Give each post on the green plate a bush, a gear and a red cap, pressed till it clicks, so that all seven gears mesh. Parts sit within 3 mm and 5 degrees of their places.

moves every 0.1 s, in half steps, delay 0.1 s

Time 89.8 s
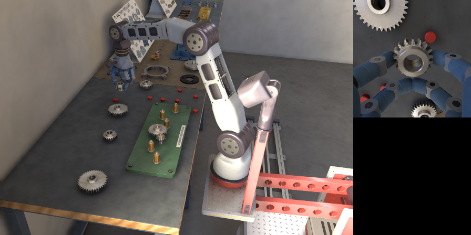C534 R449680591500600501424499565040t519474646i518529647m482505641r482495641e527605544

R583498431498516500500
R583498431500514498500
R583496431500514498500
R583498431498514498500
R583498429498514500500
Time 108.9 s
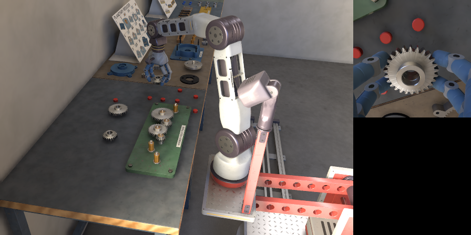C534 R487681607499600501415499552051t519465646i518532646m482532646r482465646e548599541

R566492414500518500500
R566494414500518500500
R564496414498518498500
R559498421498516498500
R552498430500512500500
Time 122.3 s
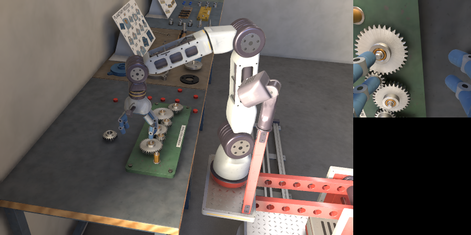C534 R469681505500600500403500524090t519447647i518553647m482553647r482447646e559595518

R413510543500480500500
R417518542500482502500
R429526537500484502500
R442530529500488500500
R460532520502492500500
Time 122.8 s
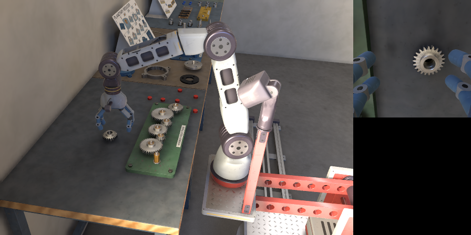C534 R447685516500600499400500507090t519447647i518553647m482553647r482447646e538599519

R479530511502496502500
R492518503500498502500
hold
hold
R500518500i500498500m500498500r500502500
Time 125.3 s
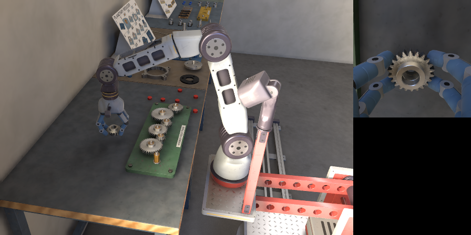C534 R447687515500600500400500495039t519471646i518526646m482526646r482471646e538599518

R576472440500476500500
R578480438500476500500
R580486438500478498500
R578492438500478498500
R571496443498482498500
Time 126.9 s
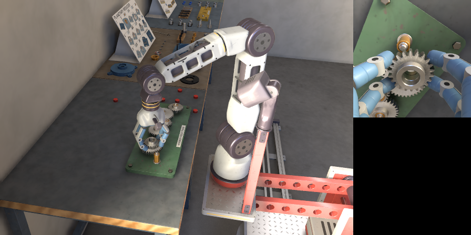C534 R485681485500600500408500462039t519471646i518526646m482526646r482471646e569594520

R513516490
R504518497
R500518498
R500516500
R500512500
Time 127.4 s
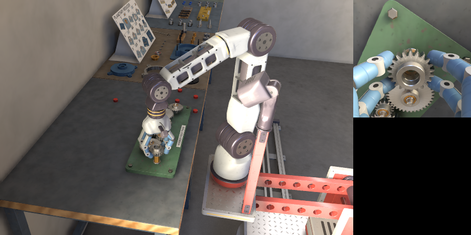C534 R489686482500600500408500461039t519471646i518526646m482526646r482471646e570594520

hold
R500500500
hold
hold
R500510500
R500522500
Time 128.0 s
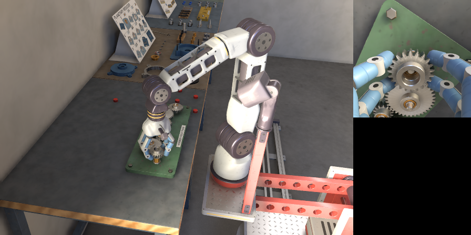C534 R489688482500600500408500461039t519471646i518526646m482526646r482471646e569594520

R500524500
R502520500
R500514500
R500508500
hold
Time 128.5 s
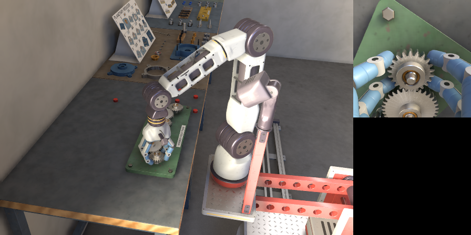C534 R489694482500600500408500461039t519471646i518526646m482526646r482471646e567594519

hold
R500500500t499521493i501469487m501468486r501533487
R500500500500498500500t500507498i500489497m500488497r500512497
Rt500499500i500500501m500500501r500500501
Ri500501500m500501500r500499500
hold
Rt500500499
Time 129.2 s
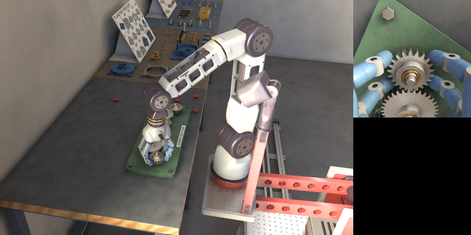C534 R489694482500600500408500460044t519469646i518529647m482529647r482468647e567594519

R500500500t500498500i500502500m500502500r500498500
R500492500t500494500i500508500m500508500r500494500
R500466500t499493501i500509500m500510500r500494500
R500440500500502500500m500507500
R500428500t499499500i500502500m500502500r500499500
R500430500t500502500
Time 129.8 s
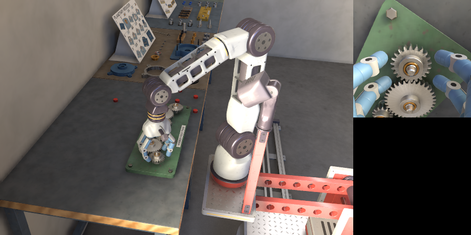C534 R489687482500600500408500460059t519462647i518537647m482537647r482463647e570594520

R500456500r500501500
R500486500
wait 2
Rt500498501i500501501m500502501r500498501
Rt500489502i500510502m500511502r500489502
Rt500477502i500524502m500524502r500476502
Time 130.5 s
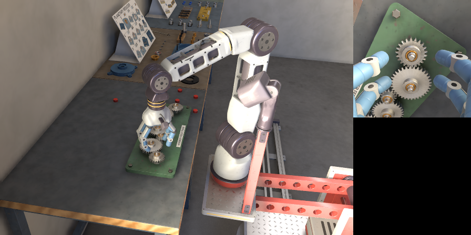C534 R489678482500600500408500461058t519463647i518537647m482537647r482463647e572595522

Rt500472501i500532500m500530500r500470500
Rt500476499i500527498m500527498r500473498
Rm500516497
Rt500490497
hold
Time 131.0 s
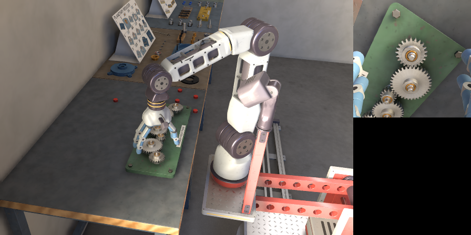C534 R489678482500600500408500461126t519430648i518572647m482572648r482428647e572595521

Rt500497499
R502500514t500510500i500497500m500497500r500504500
R505500538t500514501i500494500m500493500r500507500
R510500565500502500500t500512500i500491500m500490500r500510500
R515498589500506500500t500508499i500490499m500490499r500510499
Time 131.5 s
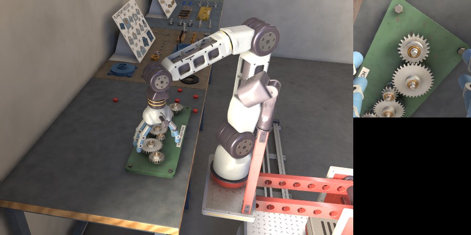C534 R489678485500600500408500461120t519434647i518570647m482570647r482430647e574595522

R519498602500506500500t500506499i500490499m500490499r500510499
R520500608500506500500i500490500m500490500r500510500
R518500609502506500500t500504500i500490500m500489500r500510500
R518500609502506500500t500505500i500489500m500489500r500511500
R520500608502508500500t500507500i500489499m500488498r500511498
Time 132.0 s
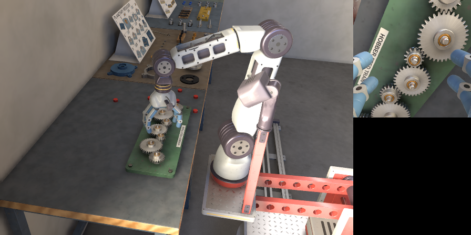C534 R494678512500600499406499466094t519444646i518555647m482554646r482446647e586596521

R520500608502508500500t500508501i500489495m500488494r500511494
R518500609502508500500t500508501i500489490m500488490r500511490
R518500611502508500500t500508497i500489486m500489486r500511486
R518500611502508500500t500508494i500490489m500490490r500510490
R518500609504508499500t500508490i500496493m500497494r500504494
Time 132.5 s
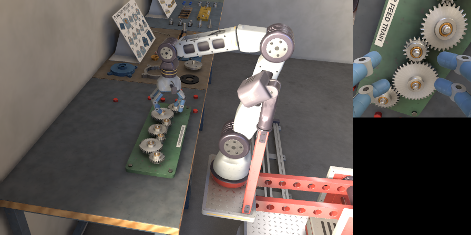C534 R499678541500600499404499472064t519456646i518536637m482535636r482464637e587596513

R518502609504508499500t500508488i500496497m500497498r500504498
R518504611502508500500t500509489i500497499r500503499
R518510611502506500500t500508496i500497499m500497499r500503499
R518518609502506498500t500505503i500488496m500488496r500512495
R517528605502508498500t500496503i500499500m500499500r500501500
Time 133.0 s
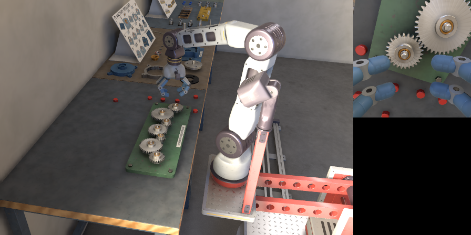C534 R504679571499600499402499479043t519470631i518529630m482529630r482471631e575595513

R515538603502506500500t500499497r500498501
R513548591502506500500t500501495i500505502
R513558573t500501498i500499500m500499500r500501500
R509558551504504499500t500506499i500489496m500489496r500511496
R504550528t500502500i500501500m500501500r500499500
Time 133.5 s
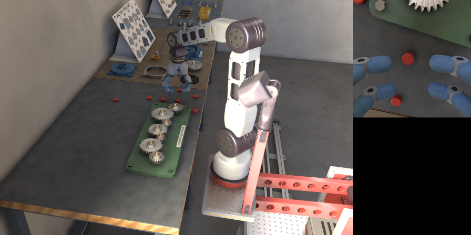C534 R508690596500600499401500485040t519470631i518527630m482527630r482473630e562595526

R501532510m500504501
hold
R500502500500500500500t500499500
hold
hold
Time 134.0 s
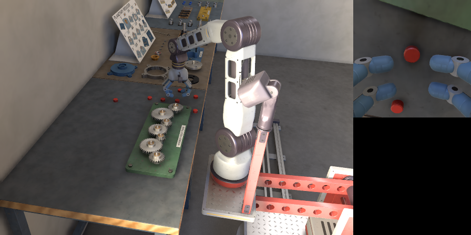C534 R509697600500600500401500486039t519472631i518527630m482528630r482472630e560595530

R498522502t500505500i500497500m500497500r500503500
R498542502t500507500i500496500m500495500r500505500
R498540500i500496501
R500522500i500496501m500495501r500505501
R500510500i500495500m500496500r500505500
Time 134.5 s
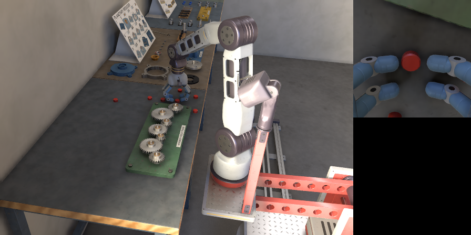C534 R509704600500600500401500486029t519479631i518524631m482523630r482476630e557596533

Rt500501500i500495500m500495500r500505500
Rt500502500i500495500m500495500r500505500
Rt500503500i500495500m500495500r500505500
Rt500503500i500495500m500495500r500505500
Rt500503500i500495500m500495500r500505500
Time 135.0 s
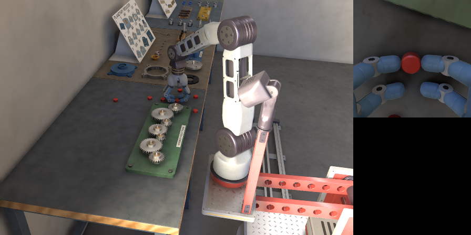C534 R509705600500600500401500486020t519481631i518517631m482517630r482484630e557596534

Rt500498500i500501500m500495500r500505500
Ri500501500m500495500r500505500
Rm500495500r500505500
Rm500495500r500505500
Rm500495500r500505500
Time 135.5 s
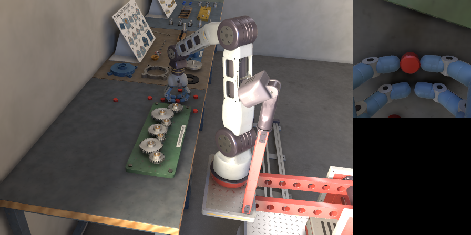C534 R509705600500600500401500486021t519480631i518517631m482509630r482491630e557596534

Rm500495500r500505500
R500498500t500507498i500494497m500496497r500504497
R499478494t500511496i500488494m500491493r500509493
R496456484t500513494i500484491m500487490r500513490
R492440461t500510495i500484492m500487492r500513492
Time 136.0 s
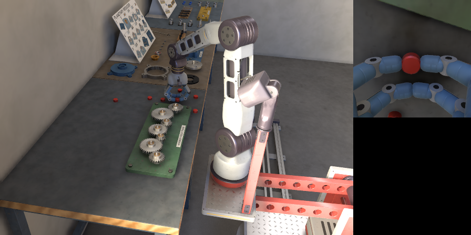C534 R509701599500600500401500486017t519483630i518516630m482506629r482494629e558596533

R487440435t500510495
R484448417t500508497i500486494m500489494r500511494
R483462408t500509495i500485492m500488492r500512492
R482474402t500510495i500484492m500487492r500513492
R481482400
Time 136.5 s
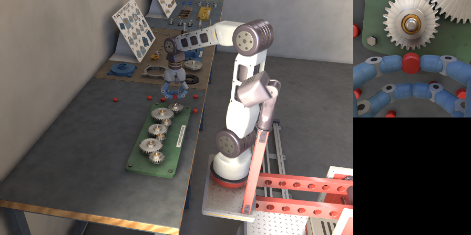C534 R505688579500600501401500486016t519484630i518516630m482506630r482494630e568594519

R481488398
R479494398
R479498398
R481500398
R481500396
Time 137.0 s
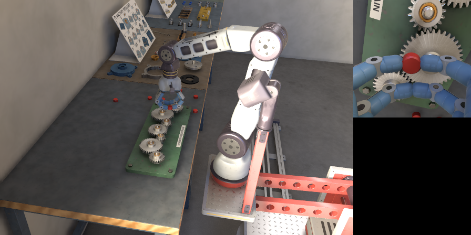C534 R499686551500600501401500486016t519484630i518516631m482506630r482494630e580595513

R479502396
R479502398
R479500398
R479500396
R479502396
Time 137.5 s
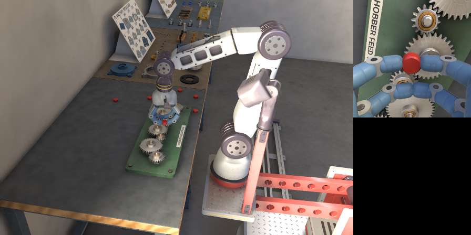C534 R494686523500600501401500486016t519484630i518516631m482506630r482494630e585596518

R479502398
R479500398
R480500406
R482502418
R487504437
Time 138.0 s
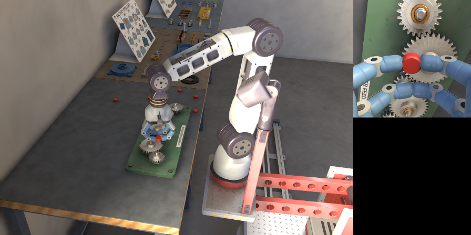C534 R489686497500600501401500486016t519484630i518516631m482506630r482494630e577595522

R492502457t499509496i501486493m500489493r500511493
R495502479t499508496i501487493m500490494r500510494
Rt499505498i501492496m500494497r500506497
Ri501492496
hold
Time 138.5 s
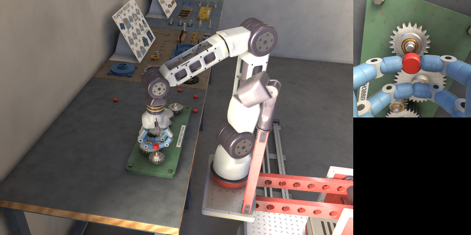C534 R488686489500600500401500486017t518483631i518516631m482506630r482494630e571594521

R500500498i501491496
R503508490502500500500
R506514483
R504516487502500500500
R503514495
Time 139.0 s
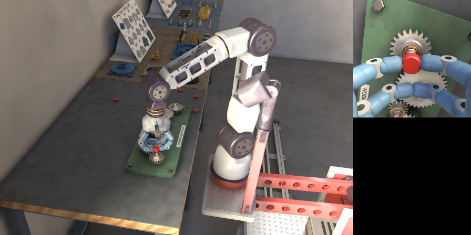C534 R488688486500600501401500486017t518483631i518516631m482506630r482494630e570594521

R502512500
R500510500
R498508500
R500506500
hold
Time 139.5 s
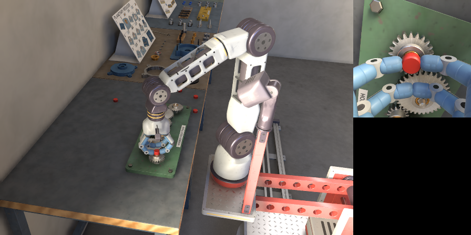C534 R488691486500600501401500486017t518483631i518516631m482506630r482494630e569594520

R500502500
hold
R500500500
Rt500504498i500494497m500496497r500504497
Rt500501499i500498499m500498499r500502499
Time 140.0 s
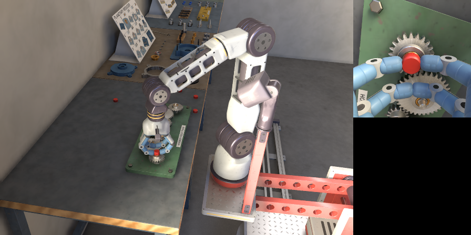C534 R488691486500600501401500486017t518483631i518516631m482506630r482494630e569594520

Rt500499500i500500501m500501500r500499500
Ri500501500
Rt500499500m500501500r500499500
Rt500499500m500501500r500499500
Rt500497500i500503500m500503500r500497500
Rt500494500i500507500m500508500r500492500
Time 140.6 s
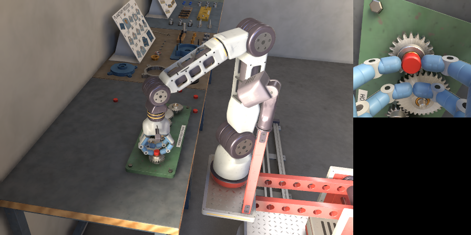C534 R488691486500600501401500486021t518481631i518518631m482508630r482492630e569594520

R500496502t500492500i500510499m500515500r500485500
R501480510498502500500t500491500i500511499m500516500r500483500
R501466524498504500500m500513500r500486500
R502474556498508500500t501498499i500503500r500492500
R504490586500512500500t501501499m500504500
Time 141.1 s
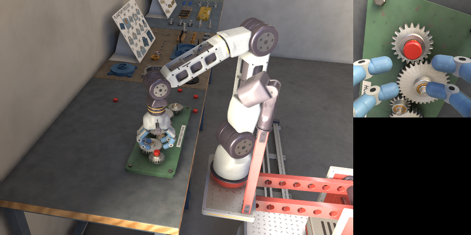C534 R489686490500600500401500488044t518470631i518530630m482525630r482474630e572594521

R505498602500516500500i500498500
R505498606500518500500t500501500
R507500606502520500500
R507500606502520500500
R505500606502522500500
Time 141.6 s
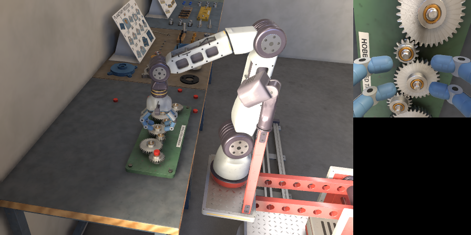C534 R490686518500600499400500504041t519472630i518529630m482528630r482472630e580595520

R505500606502522500500
R505502606502522500500
R506502608502524500500
R506500608502524500500
R505500606502522500500
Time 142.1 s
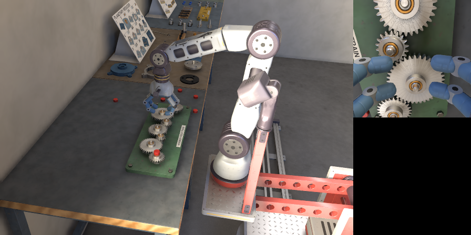C534 R492686547500600499403500525041t519472630i518528630m482528630r482472630e577595516

R505500606502522500500
R505502606504522499500
R506502608504522499500
R505506606502522498500
R505514606502520498500
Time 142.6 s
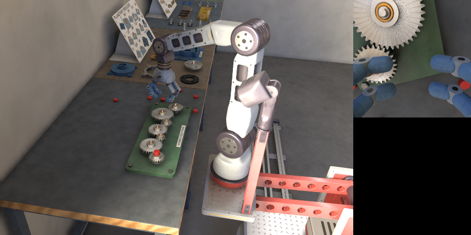C534 R493686575500600499411500545041t519472630i518528630m482528630r482472630e566594520

R505522602502518500500
R505530588502516500500
R502538572502512500500
R501540548502508500500
R501534524
